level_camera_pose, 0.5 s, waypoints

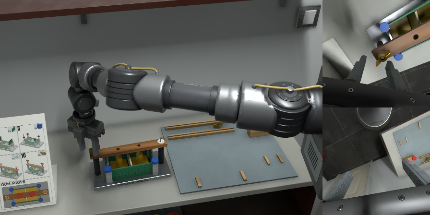R 604 615 1086, 0 100 0, -100 0 1, 110. L -245 928 1044, 0 100 0, 88 0 -47, 44. Base. Camera 1066, 0 59 81, 100 1 0
R651654521500600500400500501110 L439732511500600500588500453044 B500500500

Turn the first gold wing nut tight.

L431732515500600500597500477044
